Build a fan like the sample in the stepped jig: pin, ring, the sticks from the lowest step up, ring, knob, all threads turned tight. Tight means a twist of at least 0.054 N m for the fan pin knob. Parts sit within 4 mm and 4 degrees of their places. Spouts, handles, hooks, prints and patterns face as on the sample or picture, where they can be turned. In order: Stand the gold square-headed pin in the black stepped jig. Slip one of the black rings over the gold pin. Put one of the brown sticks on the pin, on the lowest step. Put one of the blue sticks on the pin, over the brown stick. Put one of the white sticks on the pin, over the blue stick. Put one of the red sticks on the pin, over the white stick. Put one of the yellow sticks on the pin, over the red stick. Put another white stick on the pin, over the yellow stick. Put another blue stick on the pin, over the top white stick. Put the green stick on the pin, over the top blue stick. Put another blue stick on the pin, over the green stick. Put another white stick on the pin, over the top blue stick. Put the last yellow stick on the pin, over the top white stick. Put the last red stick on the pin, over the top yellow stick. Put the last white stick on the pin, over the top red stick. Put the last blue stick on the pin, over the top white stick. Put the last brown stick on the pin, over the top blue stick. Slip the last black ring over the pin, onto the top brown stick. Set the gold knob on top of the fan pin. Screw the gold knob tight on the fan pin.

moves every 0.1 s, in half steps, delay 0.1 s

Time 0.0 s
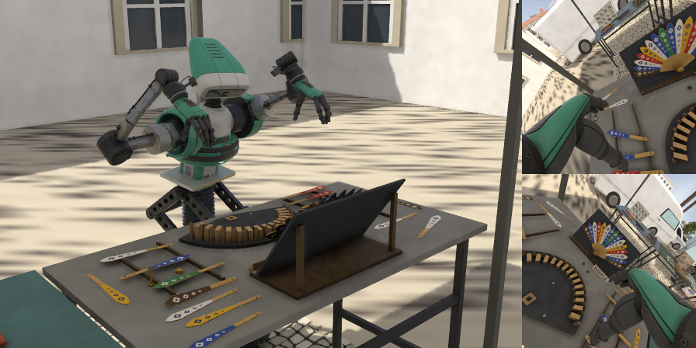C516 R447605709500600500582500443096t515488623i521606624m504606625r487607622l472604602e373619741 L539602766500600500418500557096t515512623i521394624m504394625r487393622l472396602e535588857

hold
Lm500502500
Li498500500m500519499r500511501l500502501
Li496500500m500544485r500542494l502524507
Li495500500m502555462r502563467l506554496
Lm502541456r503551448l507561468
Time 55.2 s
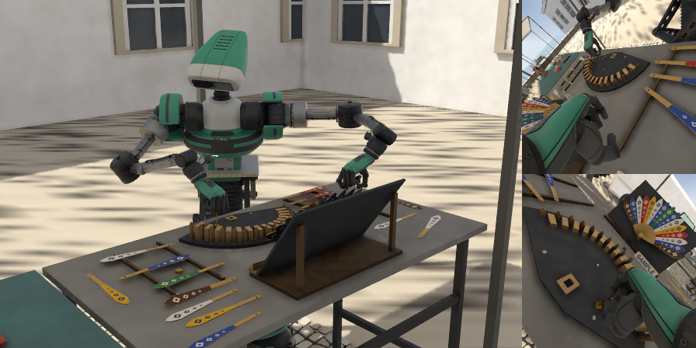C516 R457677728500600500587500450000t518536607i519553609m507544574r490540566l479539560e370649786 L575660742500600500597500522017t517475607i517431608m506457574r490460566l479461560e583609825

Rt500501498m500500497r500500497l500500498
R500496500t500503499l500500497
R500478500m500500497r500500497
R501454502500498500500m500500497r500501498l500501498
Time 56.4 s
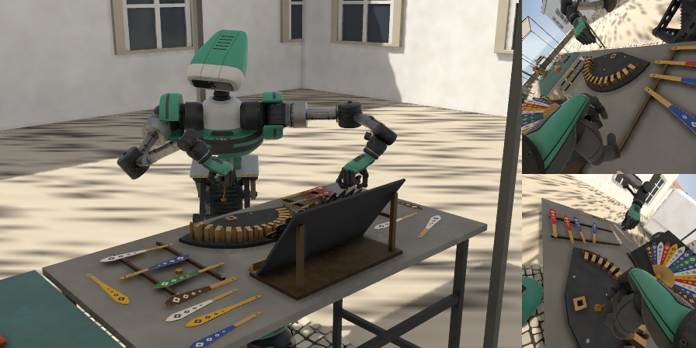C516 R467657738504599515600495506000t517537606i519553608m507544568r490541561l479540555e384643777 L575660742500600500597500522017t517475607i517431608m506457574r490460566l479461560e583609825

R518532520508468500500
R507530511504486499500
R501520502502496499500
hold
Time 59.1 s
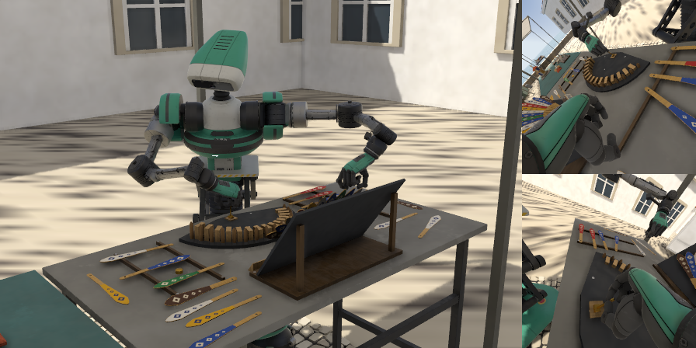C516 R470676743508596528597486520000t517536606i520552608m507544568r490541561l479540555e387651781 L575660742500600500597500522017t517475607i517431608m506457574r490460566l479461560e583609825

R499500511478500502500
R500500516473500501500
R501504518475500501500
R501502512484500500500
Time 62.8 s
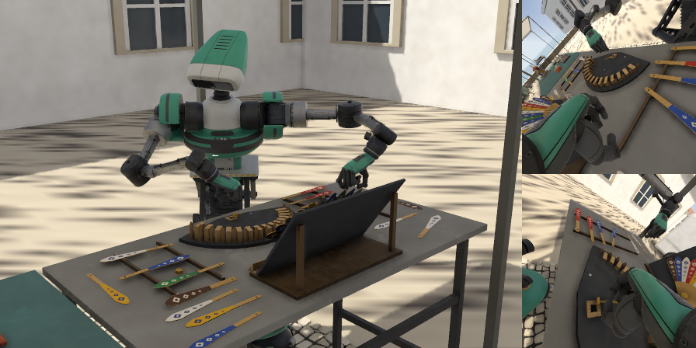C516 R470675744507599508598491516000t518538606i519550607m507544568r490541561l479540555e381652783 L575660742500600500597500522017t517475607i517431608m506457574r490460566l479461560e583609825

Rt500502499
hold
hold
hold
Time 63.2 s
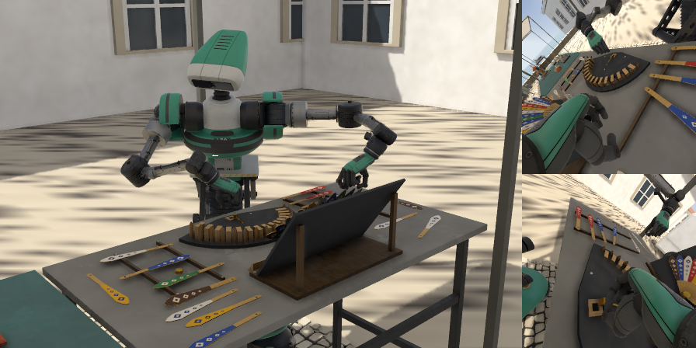C516 R470676744508599508598491516000t517539606i519550607m507544568r490541561l479540555e381652784 L575660742500600500597500522017t517475607i517431608m506457574r490460566l479461560e583609825

hold
R500476500500502500500
R500454500500510500500t501500499i500502500m500500502r500500501l500500501
R502444499498536501500t500495500i499508501r500500502l500500502
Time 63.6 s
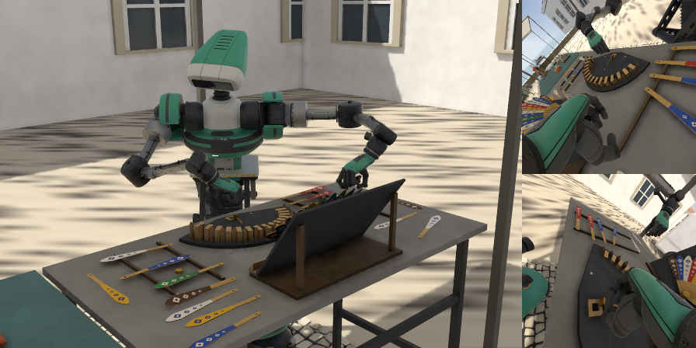C516 R470673743508599507599491515000t517539606i519550607m507544568r490541561l479540555e380651783 L575660742500600500597500522017t517475607i517431608m506457574r490460566l479461560e583609825

R503454497497562503500t500493501i498511500r500498503l500500503
R507470496495578504500t500494501i499510501m499500502r500499503
R507488494495582504500i499505500l500500502
R507500494495584504500m500500502r500500502
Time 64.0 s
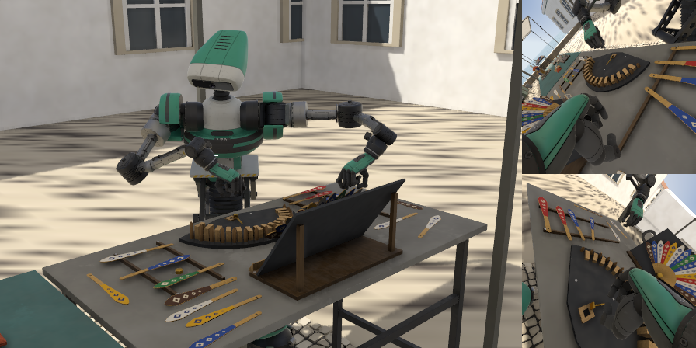C516 R471665742507600501596493471006t518532607i518562608m506544571r490540564l479540558e375650785 L575660742500600500597500522017t517475607i517431608m506457574r490460566l479461560e583609825

R509500494497584505500m500500502r500501501l500499501
R511500495497584505500m500500502
R511498493498584507500m500500502
R508500492500584506500
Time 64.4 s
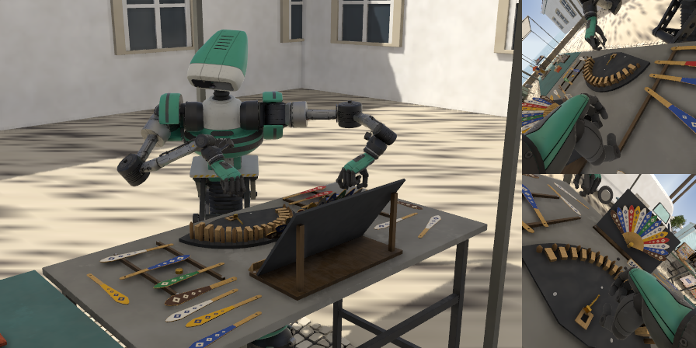C516 R472666741503600495563494423007t518532607i518563608m506544573r490540566l479539559e381652783 L575660742500600500597500522017t517475607i517431608m506457574r490460566l479461560e583609825

R508500492500584508500
R508502492502584508500e579478470
R510502491502584508500e572448460
R508502490502578508500e566434459
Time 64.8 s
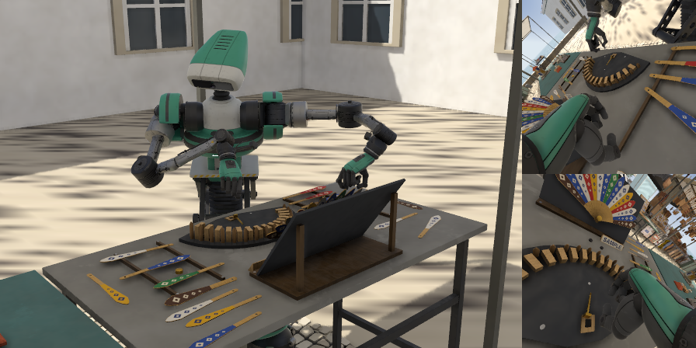C516 R473666739496600496510496401007t518531607i518563608m506544574r490540566l479539559e396648777 L575660742500600500597500522017t517475607i517431608m506457574r490460566l479461560e583609825

R508500492504572507500e555408458
R507502494506570507500e550370455
R504500491505578505500e557352466
R501502487505584505500e571376487
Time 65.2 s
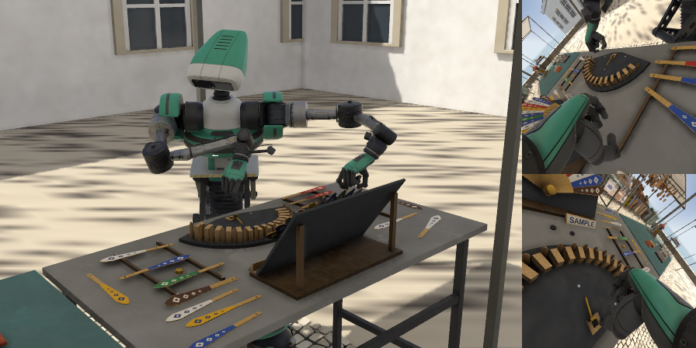C516 R475666737491600502459498409007t518531607i518563608m506544574r490540566l479539559e407624769 L575660742500600500597500522017t517475607i517431608m506457574r490460566l479461560e583609825

R503506487507584502500e580410503
R506522490507576502500e576456513
R504546493504562501500e560502515
R503556495504540501500e541528512
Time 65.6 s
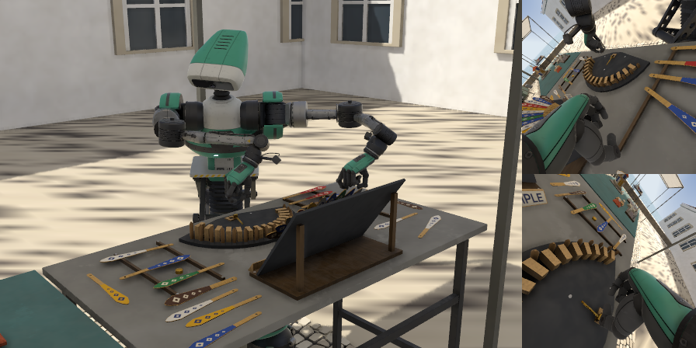C516 R476669735492599510416499445007t518531607i518563608m506544574r490540566l479539559e422614771 L575660742500600500597500522017t517475607i517431608m506457574r490460566l479461560e583609825

R499550498502520499500e519528507
R500532500
R501514502
hold
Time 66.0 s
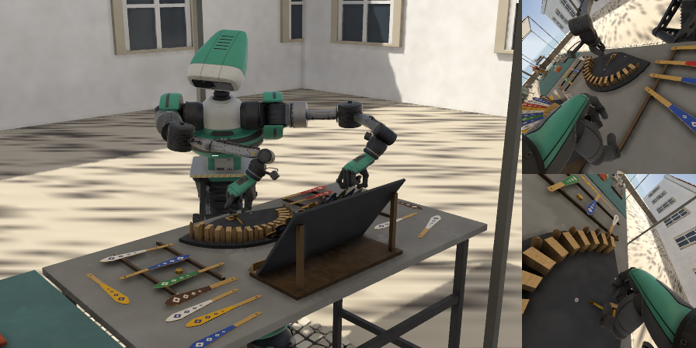C516 R476678735494599512410500457007t518531607i518563608m506544574r490540566l479539559e425618772 L575660742500600500597500522017t517475607i517431608m506457574r490460566l479461560e583609825

hold
hold
hold
R502516501500496500500
R504532501500494500500
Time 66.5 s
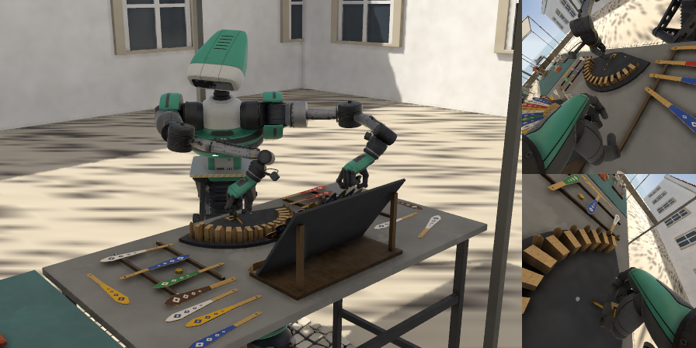C516 R476679735494599512410500456007t518531607i518563608m506544574r490540566l479539559e425618772 L575660742500600500597500522017t517475607i517431608m506457574r490460566l479461560e583609825

R504538501
R502532499500496500500
R502526501e501522504
R501518502e499522502
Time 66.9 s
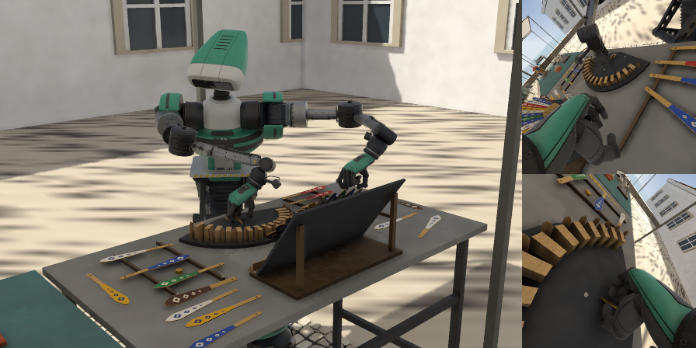C516 R477686735493599512412500453007t518531607i518563608m506544574r490540566l479539559e426622773 L575660742500600500597500522017t517475607i517431608m506457574r490460566l479461560e583609825

Re499516502
R500504500
R500504500
Rt500499500i500501501
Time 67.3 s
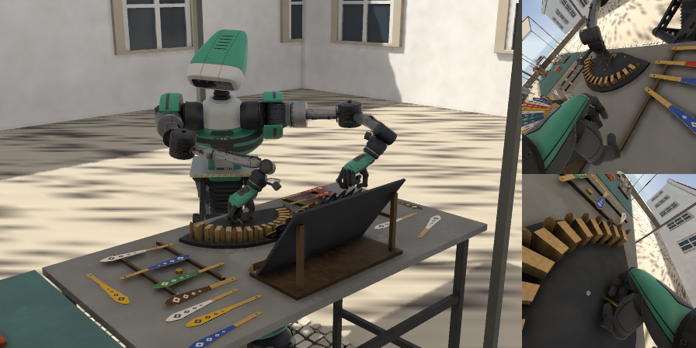C516 R477687735493599512412500453006t518532606i518562607m506544574r490540566l479539559e426624773 L575660742500600500597500522017t517475607i517431608m506457574r490460566l479461560e583609825

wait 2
Rt500505500i500496501
R500502500
hold
Ri501496501
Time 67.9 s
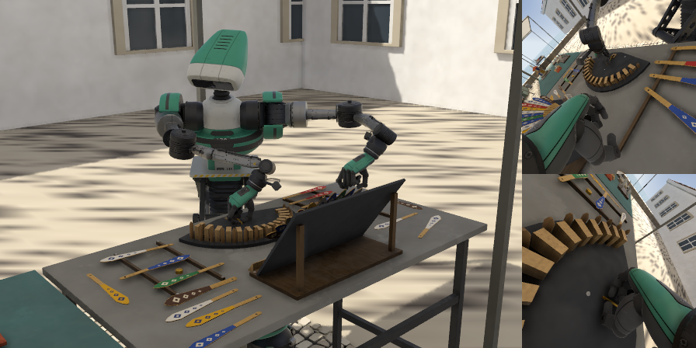C516 R477687735493599512412499453001t518536606i518559607m506544574r490540566l479539559e426624773 L575660742500600500597500522017t517475607i517431608m506457574r490460566l479461560e583609825

Rt500501500i501496501
Rt500501500i501496501
Rt500502500i500496500
Rt500503500i500496500
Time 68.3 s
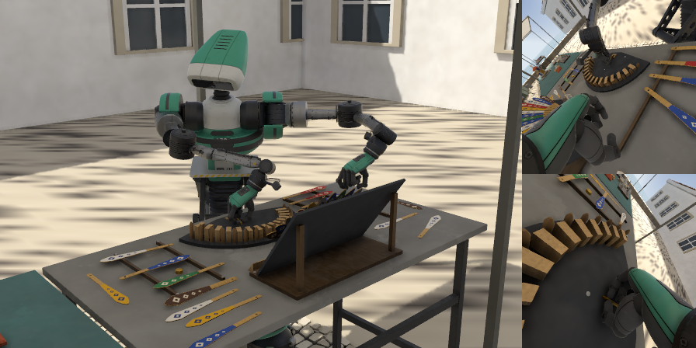C516 R477687735493599512412499453000t518537607i519554608m506544574r490540566l479539559e426624773 L575660742500600500597500522017t517475607i517431608m506457574r490460566l479461560e583609825

Rt500499499i499500500
Rt500501498i500498499m500500499
Rt501502498i501497499m500500497r500500497l501500497
hold
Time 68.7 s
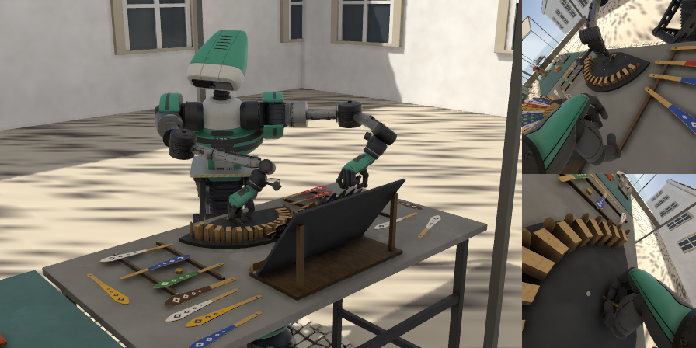C516 R477687735493599512412500453000t518537606i519553607m506544573r490541565l479539559e426624773 L575660742500600500597500522017t517475607i517431608m506457574r490460566l479461560e583609825

Rt500503499m500500497
R500500500m500500497r500500497l500500498
R500494500m500500497l500500498
R500486500t500503499i500497499m500500497r499500497l500500498
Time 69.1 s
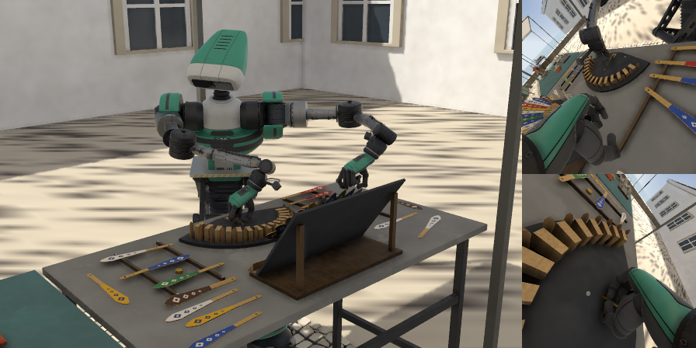C516 R477687735493599512412500453000t517538606i520553607m506544569r491540561l479539555e426624773 L575660742500600500597500522017t517475607i517431608m506457574r490460566l479461560e583609825

R500474500m500500497r499500497l500501498
R498466501500498500500t501502500i500498499m500500497r500501498
R494464500498490499500m500500499
R491468498495482497500m500500501r500501501l500500501
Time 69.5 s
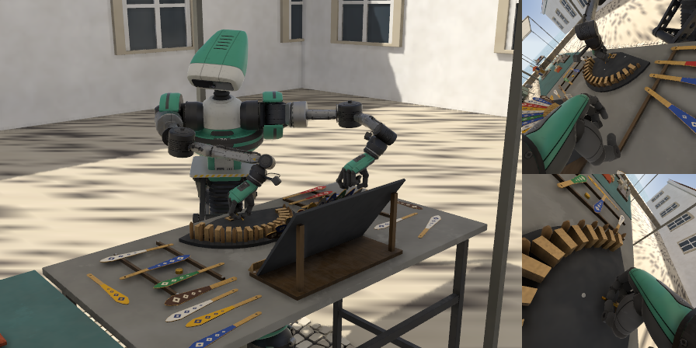C516 R477681735493599511413500451000t518538606i519553608m506544566r490541559l479540553e424621772 L575660742500600500597500522017t517475607i517431608m506457574r490460566l479461560e583609825

R489474497495476495500
R489480497495472495500
R487484497495470495500e455478487
R487484497494470493500e454476490
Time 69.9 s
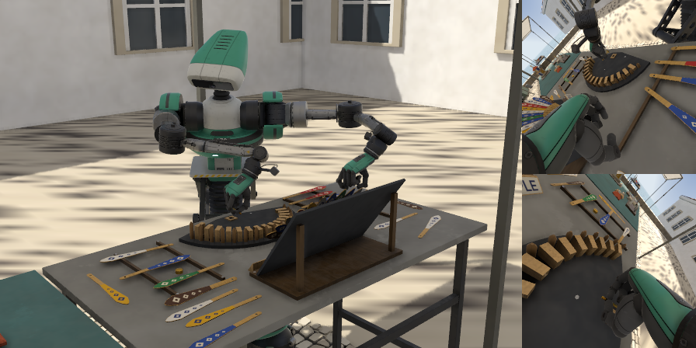C516 R474676734495600506424500435000t518538606i519553608m506544567r490541560l478540554e415617769 L575660742500600500597500522017t517475607i517431608m506457574r490460566l479461560e583609825

R486484495494472493500
R488482495494472493500
R484486494496470495500
R481484493496466495500
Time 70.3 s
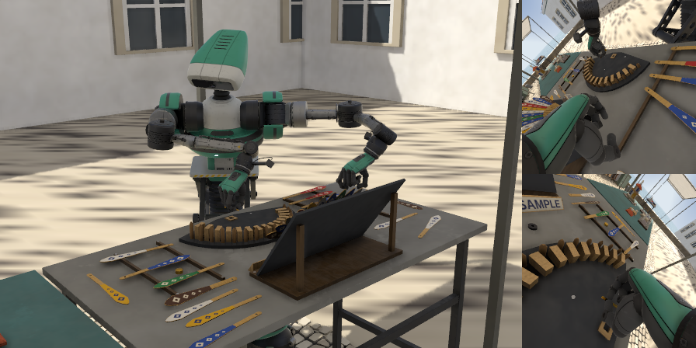C516 R472673733499600501439500421000t518538606i519553608m506544567r490541560l478540554e405614768 L575660742500600500597500522017t517475607i517431608m506457574r490460566l479461560e583609825

R478484489497464497500
R476484488499462498500
R474486488500462500500
R472486487499460498500e438480509
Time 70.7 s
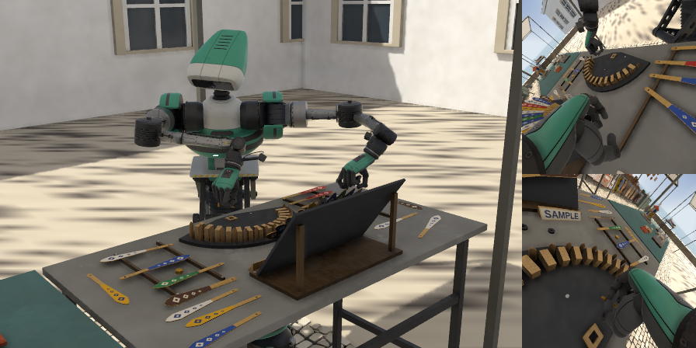C516 R467670730500600500462500407000t518538606i519553608m506544567r490541560l478540554e393611769 L575660742500600500597500522017t517475607i517431608m506457574r490460566l479461560e583609825

R472486487499460498500
R474486486499462496500
R479490491499470488500
R484496494498480478500
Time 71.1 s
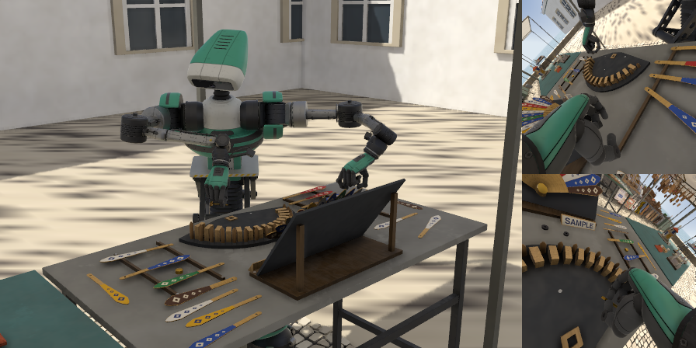C516 R462668728503600499487500401000t518538606i519553608m506544567r490541560l478540554e380609772 L575660742500600500597500522017t517475607i517431608m506457574r490460566l479461560e583609825

R489500499498490471500
R492500500498498469500
R494502502498500469500
R496502501498500469500
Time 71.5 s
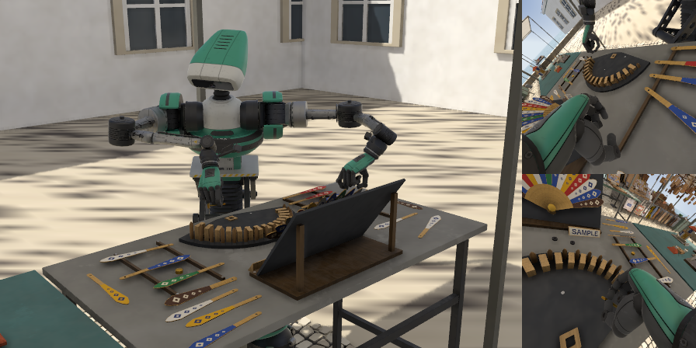C516 R461668727524597498492500400000t518538606i519553608m506544567r490541560l478540554e369613776 L575660742500600500597500522017t517475607i517431608m506457574r490460566l479461560e583609825

R494504502498500469500e457518524
R494504502499500467500 L496500499
R494504502500500469500 L477504492500498500500
R496504501498502469500 L450508485500494500500
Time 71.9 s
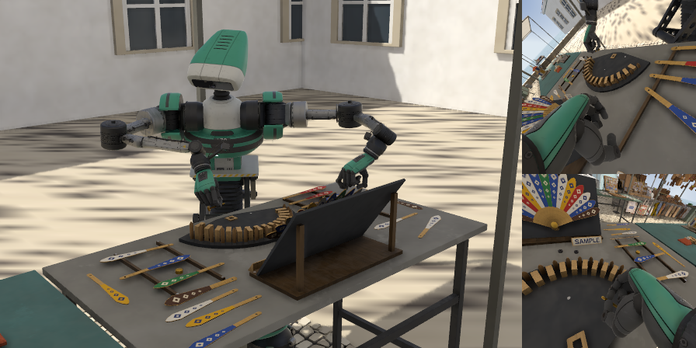C516 R461669727544590497492500400000t518538606i519553608m506544567r490541560l478540554e360618781 L573660741500600500597500523017t517475607i517431608m506457574r490460566l479461560e583609825

R496502501498502469500 L416516473500490500500
R496504501498500469500 L391522463500488500500
R496504499498500469500t500501500m500500501r500500501 L374524457500488500500
R496506501498500469500 L372524456498486501500
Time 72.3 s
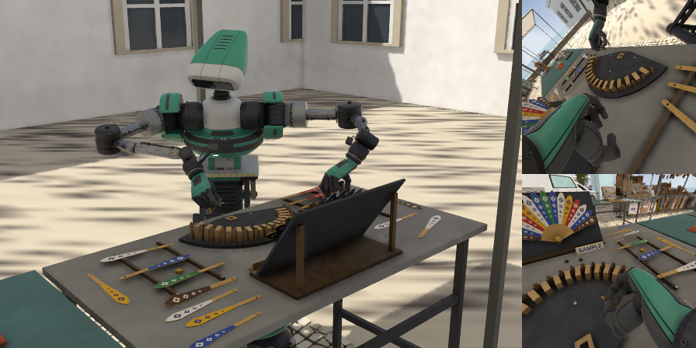C516 R461669727562578495492500400000t518538606i519553608m506544567r490541560l478540554e354623787 L553664735500600501595499530017t517475607i517431608m506457574r490460566l479461560e582609821

R496504501497500468500 L373524458498486501500e484490457
R496506501497500468500 L375524459498486501500e478484448
R496504499498500469500t500502499i501497498 L388520462498488501500
R496504501498500469500 L404518468498490501500
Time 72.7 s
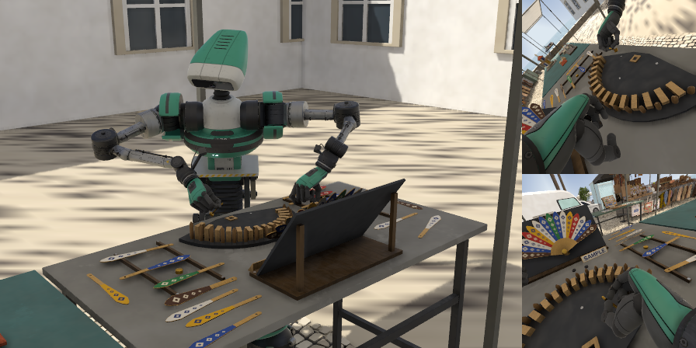C516 R461669727578563494492500400000t518538607i519553608m506544568r490541561l478540554e350629793 L528669727501600500592499539017t517475607i517431608m506457574r490460566l479461560e578607811

R498506501498500469500 L430516478498492501500
R498506501498502469500 L452510484498494501500
R498506501498502469500 L477504492
R498506501498500469500
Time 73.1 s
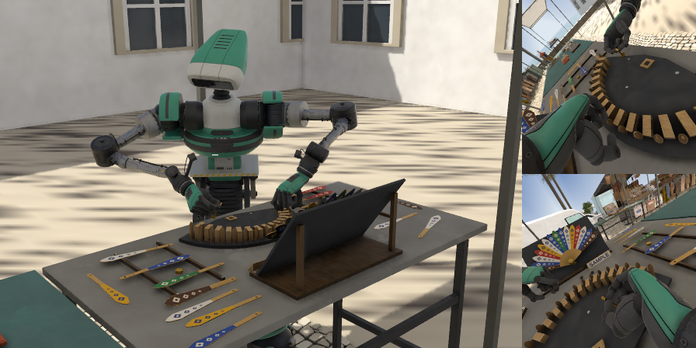C516 R461670727589545492492500400000t518538606i520553608m506544568r490541561l478540554e348638799 L517672723501600500590499543017t517475607i517431608m506457574r490460566l479461560e575607805

R500504500498500469500e502556531
R500506500498500469500 Le500494500
R500510500499500473500
R498512499499500480500
